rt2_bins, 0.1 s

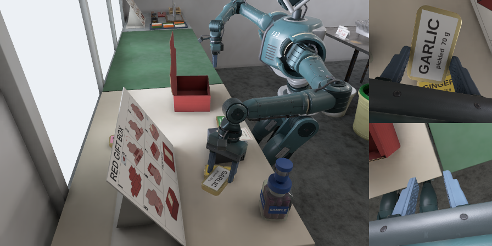R 371 -199 137, 0 0 -100, 6 -100 0, 40. L 376 657 100, 15 23 -96, 84 -54 0, 62. Base. Camera 437 1251 678, 7 -83 -55, -100 -7 -2

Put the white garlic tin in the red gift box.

0 128 128 128 128 128 128 163 129 111 134 128 128 121 145 128 128 128
